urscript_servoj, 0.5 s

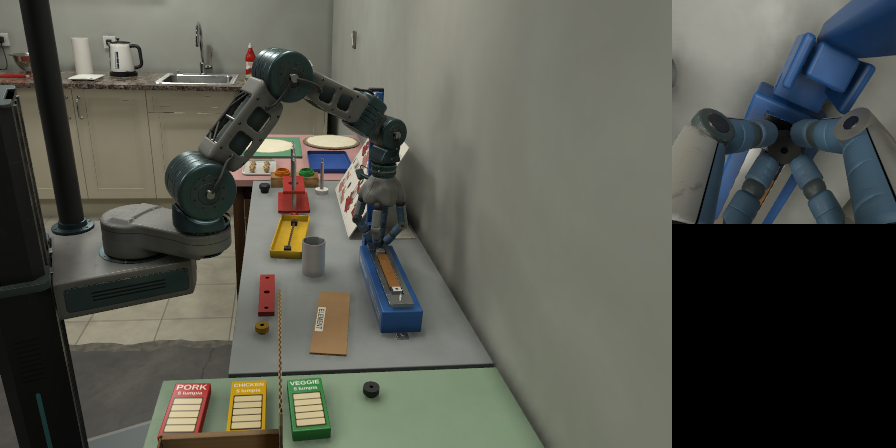R joints 48 -51 33 91 0 56 44, 601 -100 87, 0 0 -100, 75 -66 0, 22, tips 0 -21 157, 21 0 156, 0 21 157, -20 0 156. Torso joints 569. Base. Camera -41 -1092 608, 43 82 -39, 89 -45 3
servoj([0.8292, -0.8831, 0.5793, 1.5914, 0.0038, 0.9731, 0.7716])
rq_move(220)
set_thumb([0.000, -0.021, 0.157])
set_index([0.021, 0.000, 0.156])
set_middle([0.000, 0.021, 0.157])
set_ring([-0.020, 0.000, 0.156])
set_torso([0.569])
set_base([0.000, 0.000, 0.0000])

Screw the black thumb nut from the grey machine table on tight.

servoj([0.8518, -0.9124, 0.5864, 1.5683, 0.0060, 0.9902, 0.2299])
rq_move(209)
set_thumb([0.000, -0.024, 0.157])
set_index([0.024, 0.000, 0.157])
set_middle([0.000, 0.024, 0.157])
set_ring([-0.023, 0.000, 0.157])
set_base([0.000, 0.000, 0.0001])
